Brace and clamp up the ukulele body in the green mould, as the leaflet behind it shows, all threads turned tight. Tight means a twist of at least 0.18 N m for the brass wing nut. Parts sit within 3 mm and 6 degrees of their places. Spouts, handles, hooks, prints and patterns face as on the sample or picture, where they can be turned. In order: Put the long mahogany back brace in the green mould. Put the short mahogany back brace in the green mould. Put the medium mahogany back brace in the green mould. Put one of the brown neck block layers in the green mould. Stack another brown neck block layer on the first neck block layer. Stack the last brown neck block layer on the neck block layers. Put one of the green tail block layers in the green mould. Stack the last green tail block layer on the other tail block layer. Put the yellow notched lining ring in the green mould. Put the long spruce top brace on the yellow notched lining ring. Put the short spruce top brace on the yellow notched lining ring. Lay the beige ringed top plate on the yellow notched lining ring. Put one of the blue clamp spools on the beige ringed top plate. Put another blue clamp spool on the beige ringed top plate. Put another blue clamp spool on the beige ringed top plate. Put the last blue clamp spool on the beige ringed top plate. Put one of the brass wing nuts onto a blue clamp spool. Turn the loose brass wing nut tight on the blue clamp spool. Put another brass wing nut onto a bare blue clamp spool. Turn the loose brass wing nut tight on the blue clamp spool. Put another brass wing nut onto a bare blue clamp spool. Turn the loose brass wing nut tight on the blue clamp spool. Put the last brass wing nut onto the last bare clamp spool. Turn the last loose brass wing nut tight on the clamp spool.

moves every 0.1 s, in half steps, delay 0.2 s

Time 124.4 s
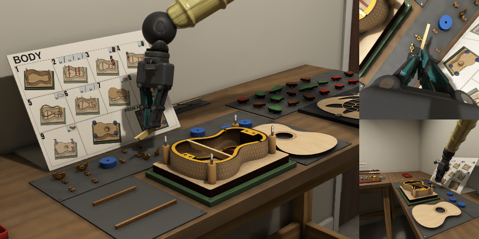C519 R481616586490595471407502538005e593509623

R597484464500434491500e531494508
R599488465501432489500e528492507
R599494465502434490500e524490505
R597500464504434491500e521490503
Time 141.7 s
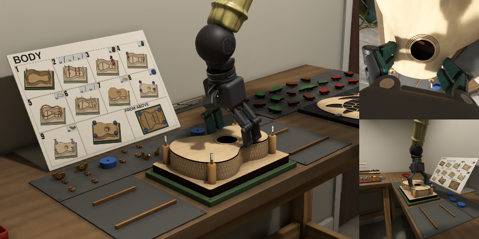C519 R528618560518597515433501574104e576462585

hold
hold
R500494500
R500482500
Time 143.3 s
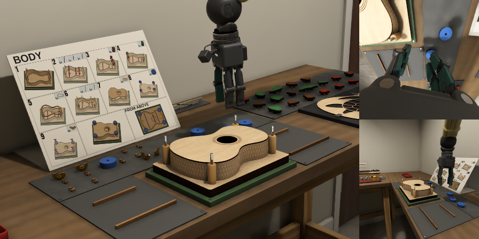C519 R529610604504600501468501595047e612467608

R499562530502508505500e482536518
R498546510
R500526500
hold
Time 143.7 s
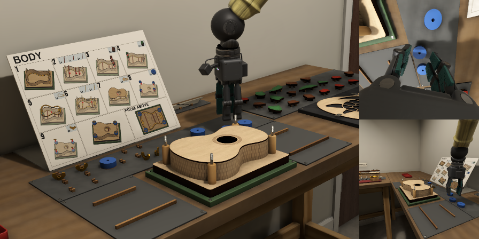C519 R529623615500600499477501597047e613477615

hold
hold
hold
R498500499
hold
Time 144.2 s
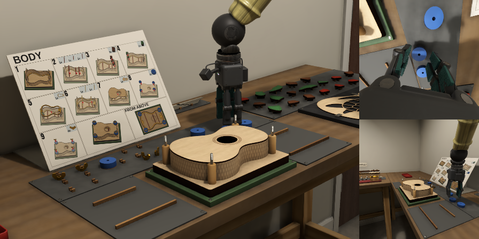C519 R529625615500600500477500597047e611478615

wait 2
R501504498
R501512498
R498520499
R498524499500502500500
R498522499
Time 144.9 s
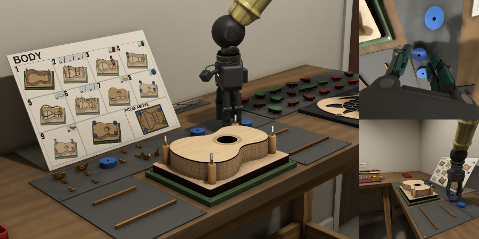C519 R529626615500600500477500597047e610479615

R501516498500500500500
R501508498
hold
hold
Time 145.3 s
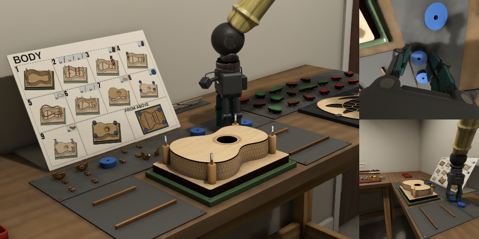C519 R529631615500600499478500597047e607481616

R500498500500500500460
R500498500500500500460
R498498499500500500460
R499500497500500500490
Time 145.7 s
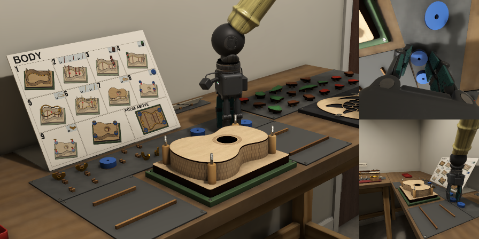C519 R529631615500600499478501597037e607481616

R501500498500500500490
R500500500500500500490
hold
hold
hold
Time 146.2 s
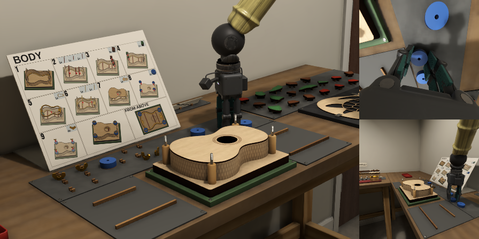C519 R529631615500600499478501597036e607481616

hold
R501486498
R500472496e519488498
R501450483e526474492
R503432466e526458482
R502424444e523446471
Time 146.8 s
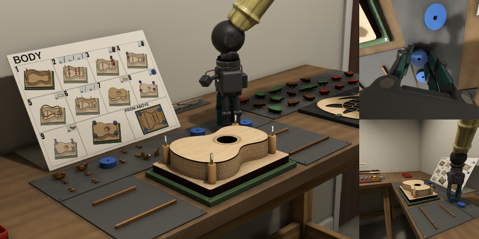C519 R529629615500600499478501597036e609480616

R505426425e515442465
R504432413e508442460
R505440410e504448460
R507454410e498456462
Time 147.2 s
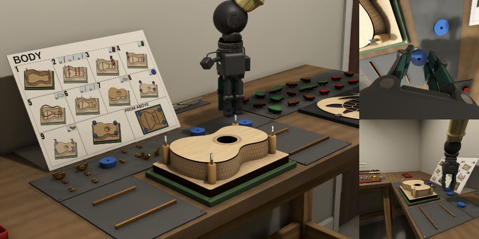C519 R530614604499600500478500597036e614469610

R505468420e491464467
R501492447e484484482
R499512473
hold
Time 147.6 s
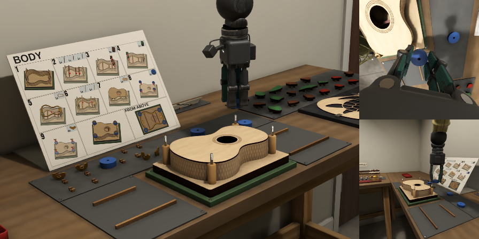C519 R531603585500600500478500598036e613458601

R501506498
hold
hold
hold
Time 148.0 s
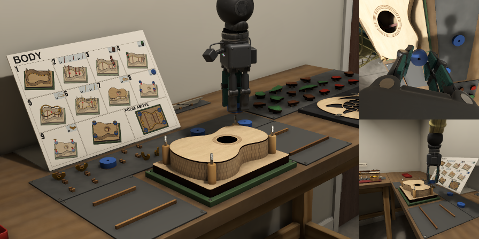C519 R531605582500600499478501598036e611458600

hold
hold
hold
hold
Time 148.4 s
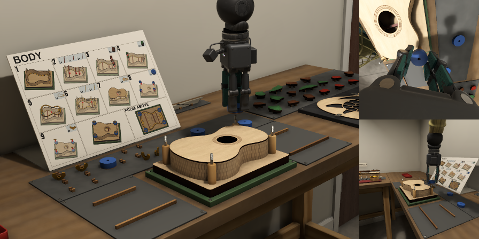C519 R531605582500600499478501597036e611458600

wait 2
R500502500
R500506500
R500508500501500503500
R498508499
